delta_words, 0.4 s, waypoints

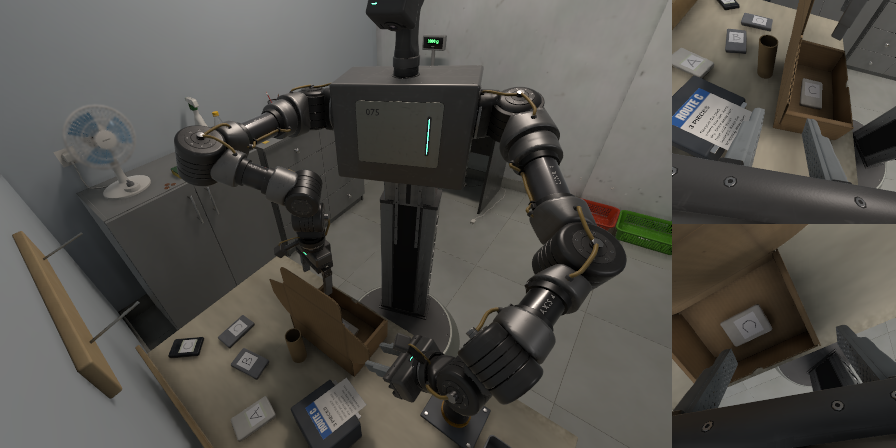R -118 663 605, -4 100 -4, -58 1 82, 102. L 28 640 353, -61 57 54, 66 0 75, 40. Base. Camera 831, -6 62 78, 100 10 0

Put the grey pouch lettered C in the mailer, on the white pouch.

R left 78 up 61 away 41 tipaway 2 cw 34 tipright 7 L right 1 B500500500
